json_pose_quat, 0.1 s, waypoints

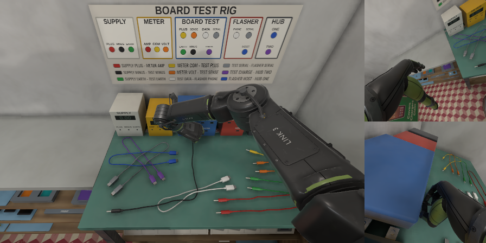R 582 -239 25, 32 -14 -94, -41 -91 -1, 2, tips 18 34 106, 19 56 107, 7 45 62, -10 43 56, -22 42 51. L 332 327 258, 0 0 -100, -100 0 0, 96, tips 15 12 123, 21 -106 124, 4 -106 125, -13 -107 122, -28 -104 102. Base. Head -19 42. Camera 101 -25 585, 70 -24 -67, -32 -95 0
{"right": {"position": [0.582, -0.239, 0.025], "rotation": [0.033, 0.963, -0.207, 0.172], "gripper": 0.002, "thumb": [0.018, 0.034, 0.106], "index": [0.019, 0.056, 0.107], "middle": [0.007, 0.045, 0.062], "ring": [-0.010, 0.043, 0.056], "little": [-0.022, 0.042, 0.051]}, "left": {"position": [0.332, 0.327, 0.258], "rotation": [0.002, 0.707, -0.707, 0.001], "gripper": 0.096, "thumb": [0.015, 0.012, 0.123], "index": [0.021, -0.106, 0.124], "middle": [0.004, -0.106, 0.125], "ring": [-0.013, -0.107, 0.122], "little": [-0.028, -0.104, 0.102]}, "base": [0.000, 0.000, 0.000], "head": [-0.328, 0.736]}

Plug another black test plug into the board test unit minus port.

{"right": {"position": [0.581, -0.239, 0.024], "rotation": [0.035, 0.961, -0.211, 0.176], "gripper": 0.007, "thumb": [0.018, 0.030, 0.107], "index": [0.018, 0.060, 0.107], "middle": [0.007, 0.044, 0.063], "ring": [-0.010, 0.044, 0.055]}, "left": {"position": [0.333, 0.327, 0.258], "rotation": [0.000, 0.707, -0.707, -0.001]}, "base": [0.000, 0.000, -0.001]}
